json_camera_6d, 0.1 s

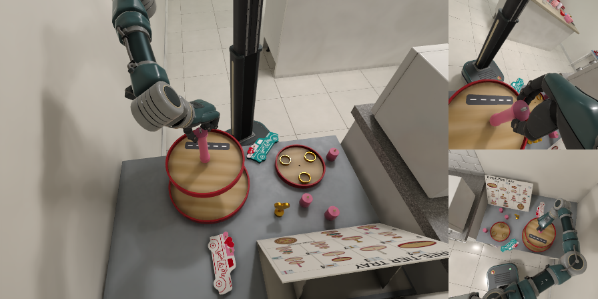R -64 -47 648, 6 57 82, 56 -70 44, 32, tips 15 23 124, 23 69 126, 6 70 125, -10 42 56, -22 41 51. Base. Camera 1579, -3 -58 -81
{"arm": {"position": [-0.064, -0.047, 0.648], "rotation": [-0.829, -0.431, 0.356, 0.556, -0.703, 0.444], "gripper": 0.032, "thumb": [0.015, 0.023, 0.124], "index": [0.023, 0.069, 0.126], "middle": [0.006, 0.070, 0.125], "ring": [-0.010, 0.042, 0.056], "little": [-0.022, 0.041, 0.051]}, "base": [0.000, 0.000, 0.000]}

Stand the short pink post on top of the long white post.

{"arm": {"position": [-0.066, -0.044, 0.652], "rotation": [-0.839, -0.420, 0.347, 0.542, -0.711, 0.448], "gripper": 0.017, "thumb": [0.016, 0.033, 0.122], "index": [0.023, 0.063, 0.124], "middle": [0.006, 0.064, 0.124], "ring": [-0.011, 0.042, 0.057], "little": [-0.022, 0.041, 0.051]}, "base": [0.000, 0.000, 0.000]}
